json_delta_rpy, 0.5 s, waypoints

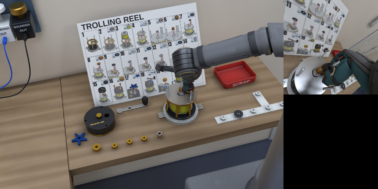R 490 65 939, 7 6 -100, 72 -69 1, 15, tips 14 20 91, 14 57 92, 5 37 55. Base. Camera -220 350 1658, 70 -13 -70, -23 -97 -6

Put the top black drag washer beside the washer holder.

{"arm": {"position": {"x": 0.4, "y": 0.4, "z": 31.0}, "grip": 0.13, "thumb": {"thumb_x": 0.0, "thumb_y": 2.0, "thumb_z": -1.0}, "index": {"index_x": 0.1, "index_y": -4.0, "index_z": -1.1}}, "base": {"forward": 0.0, "left": -0.1, "turn_left": 0.0}}
